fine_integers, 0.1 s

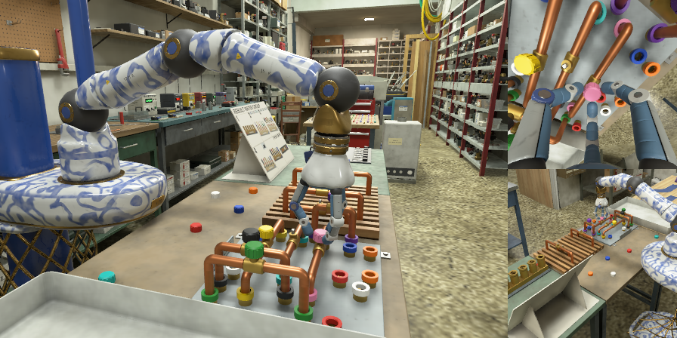R 669 -109 69, -5 0 -100, 100 1 -5, 31, tips 0 -24 147, 21 12 147, -20 12 147. Base. Camera 738 -719 338, -30 92 -24, 95 31 -1
66896,-10924,6888,-21836,-22003,559,3142,0,-2375,14676,2064,1201,14683,-2041,1163,14656,0,0,0

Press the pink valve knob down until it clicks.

66771,-10938,8259,-21842,-22001,559,2260,0,-1875,14676,1564,901,14683,-1641,963,14656,7,3,4
